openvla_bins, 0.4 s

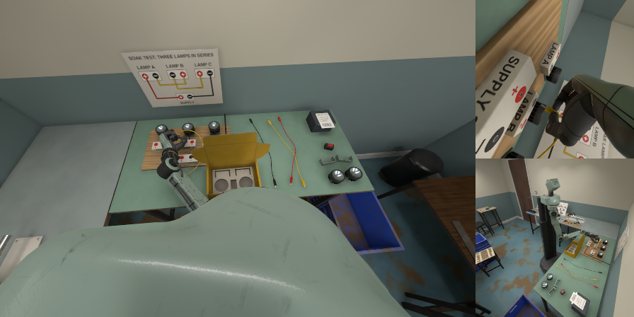R -299 -121 841, 40 -57 72, -91 -36 22, 0, tips 24 42 129, 25 65 130, 8 55 75, -14 52 67. Base. Camera 755, 0 -50 -86

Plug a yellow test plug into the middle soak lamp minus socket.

127 131 139 136 137 122 0 128 128 128 128 128 128 128 128 128 128 128 128 128 128 128
